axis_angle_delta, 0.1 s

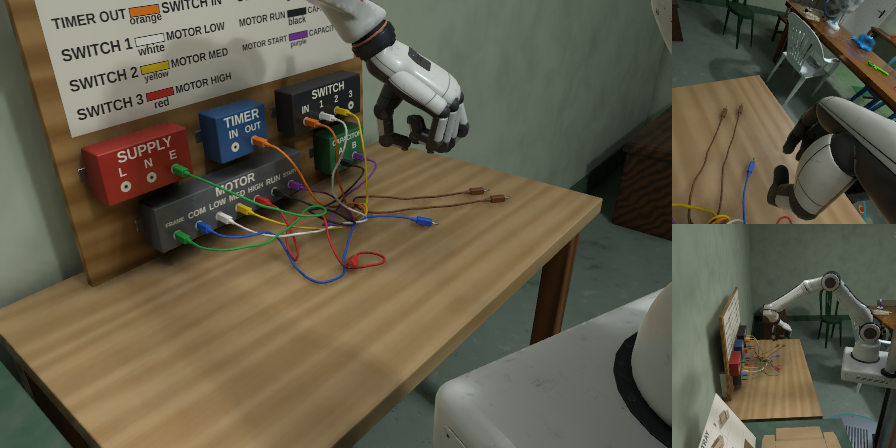R 644 -116 154, 18 -3 -98, -59 -80 -9, 10, tips 25 44 154, 25 89 156, 9 61 105, -14 57 94, -30 56 84. Base. Camera -73 384 497, 79 -38 -48, -45 -89 -4

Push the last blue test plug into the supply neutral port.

position: 0.3 0.0 -1.4; rotation: -0.41 -0.04 -0.91 9.0; gripper: 1.0; thumb: 0.0 0.0 0.0; index: -0.1 0.0 0.0; middle: 0.0 0.0 0.0; ring: 0.0 0.0 -0.1; little: 0.0 0.0 0.0
base: 0.0 0.0 0.0
